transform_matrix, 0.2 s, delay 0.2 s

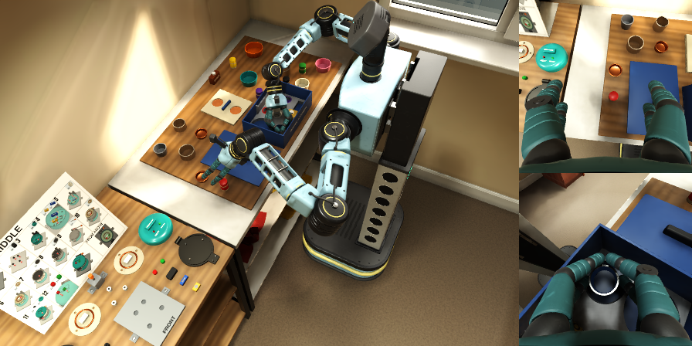R 348 85 67, -41 58 -71, 82 57 -1, 0, tips 19 -8 131, 19 8 131, -19 26 132, -19 -30 132. L 403 417 211, 61 5 -79, 9 -100 0, 112, tips 19 66 131, 19 -66 131, -19 -66 131, -19 66 131. Base. Camera -178 1031 1316, 32 -47 -82, -88 -47 -7
right matrix: -0.399 0.821 -0.408 0.348 0.581 0.571 0.580 0.085 0.709 -0.006 -0.705 0.067; gripper: 0.000; thumb: 0.019 -0.008 0.131; index: 0.019 0.008 0.131; middle: -0.019 0.026 0.132; ring: -0.019 -0.030 0.132
left matrix: 0.787 0.089 0.611 0.403 0.072 -0.996 0.052 0.417 0.613 0.003 -0.790 0.211; gripper: 0.112; thumb: 0.019 0.066 0.131; index: 0.019 -0.066 0.131; middle: -0.019 -0.066 0.131; ring: -0.019 0.066 0.131
base: 0.000 0.000 0.000

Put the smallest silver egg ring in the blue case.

right matrix: -0.399 0.822 -0.406 0.348 0.583 0.569 0.580 0.085 0.708 -0.006 -0.706 0.060; thumb: 0.019 -0.008 0.132; middle: -0.019 0.025 0.131; ring: -0.019 -0.031 0.131
left matrix: 0.786 0.089 0.611 0.403 0.072 -0.996 0.052 0.417 0.613 0.003 -0.790 0.211
